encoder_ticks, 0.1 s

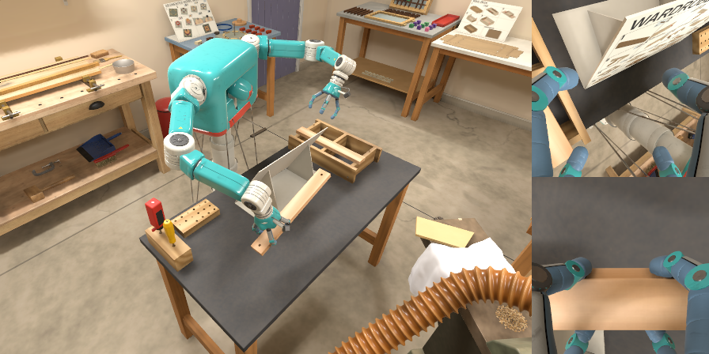R joints 49 77 -54 64 -72 73 -31, 502 -541 164, 16 29 -94, -89 -36 -26, 65, tips 0 -40 122, 40 0 122, 0 39 122, -40 0 123. L joints 79 42 -62 80 -64 82 -29, 481 77 294, -25 -50 -83, 21 -86 46, 92, tips 0 53 123, 53 0 124, 0 -53 123, -53 0 124. Torso joints 495. Base. Camera 762 -1236 1033, -29 70 -65, 92 39 1
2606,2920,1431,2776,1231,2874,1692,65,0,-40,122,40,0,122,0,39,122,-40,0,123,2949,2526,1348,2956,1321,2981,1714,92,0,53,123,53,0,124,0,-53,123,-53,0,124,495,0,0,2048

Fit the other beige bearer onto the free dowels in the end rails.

2612,2916,1493,2793,1305,2883,1576,51,0,-3,106,-9,2,95,-2,-10,94,9,2,94,2900,2503,1420,2910,1435,2964,1702,92,0,53,123,53,0,124,0,-53,123,-53,0,124,495,0,0,2047
